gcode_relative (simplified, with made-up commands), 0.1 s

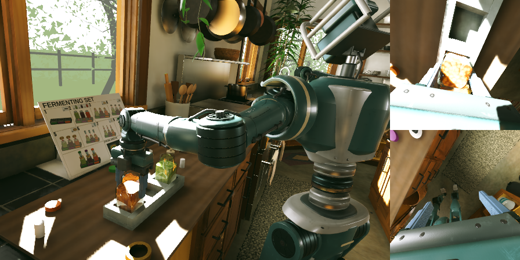R 364 -202 254, 0 0 -100, 0 -100 0, 110. L 182 592 94, -1 0 -100, -75 -67 0, 66. Base. Camera -447 733 476, 85 -44 -28, -43 -90 11

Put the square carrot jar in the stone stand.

T2 G91 G1 X0.0 Y0.1 Z-1.0 A0.0 B0.0 C0.0 S78.2
